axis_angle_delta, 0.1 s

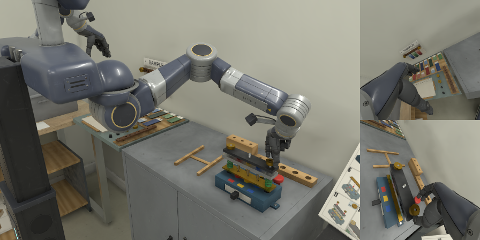R 502 -419 1059, 0 0 -100, 75 66 0, 47, tips 10 14 124, 24 76 126, 6 76 125, -10 40 66, -22 39 59. L 323 329 1303, 0 -1 -100, -97 -26 0, 96, tips 15 12 123, 21 -106 124, 4 -106 125, -13 -107 122, -28 -104 102. Base. Camera -253 -840 1555, 60 69 -40, 75 -67 -2

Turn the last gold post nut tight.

right position: -0.8 0.9 0.1; rotation: 0.72 -0.24 -0.65 0.1; gripper: 4.8; thumb: 0.8 -0.1 0.1; index: 0.0 0.0 0.0; middle: 0.0 0.0 0.0; ring: 0.0 0.0 0.0; little: 0.1 0.0 -0.1
left position: -0.1 0.0 0.0; rotation: -0.90 -0.44 0.01 0.1
base: 0.0 0.0 0.0
